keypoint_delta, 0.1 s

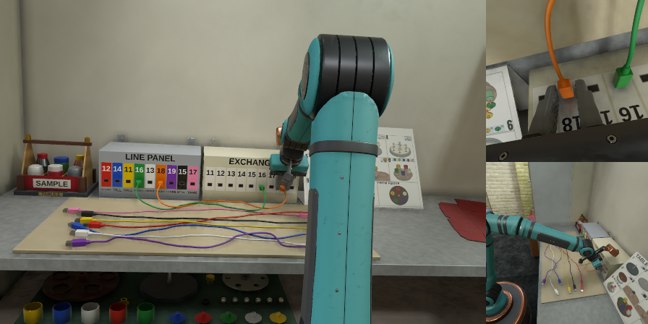R 147 315 1270, -6 82 58, -99 0 -10, 22. Camera 381, 1 19 98, 100 -6 0

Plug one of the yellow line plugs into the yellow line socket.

R503495496493499500493499497
